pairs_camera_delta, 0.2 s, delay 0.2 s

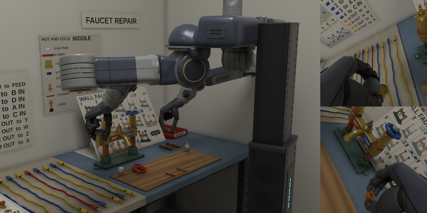R 38 94 1653, 0 98 20, -98 -4 21, 12, tips 16 32 124, 24 60 125, 7 58 125, -10 43 58, -22 42 52. L -210 105 1334, 0 98 21, 92 8 -39, 22, tips 15 -28 125, 24 -65 126, 7 -65 125, -10 -43 56, -22 -42 51. Base. Camera 1380, 0 -98 -20

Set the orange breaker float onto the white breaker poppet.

R: position x=+63 y=+25 z=+49 rotation rx=-0.1 ry=+7.8 rz=+1.6 grip=-12 thumb thumb_x=+0 thumb_y=+8 thumb_z=-2 index index_x=+0 index_y=-2 index_z=-1 middle middle_x=+0 middle_y=-5 middle_z=-2 ring ring_x=+0 ring_y=+0 ring_z=+0 little little_x=+0 little_y=+0 little_z=+0 | L: position x=+0 y=+0 z=+0 grip=-15 thumb thumb_x=+1 thumb_y=-14 thumb_z=-3 index index_x=-1 index_y=+8 index_z=-2 middle middle_x=+0 middle_y=+6 middle_z=-2 ring ring_x=+0 ring_y=+0 ring_z=+0 little little_x=+1 little_y=+1 little_z=+1 | base forward=+0 left=+0 turn_left=+0.0
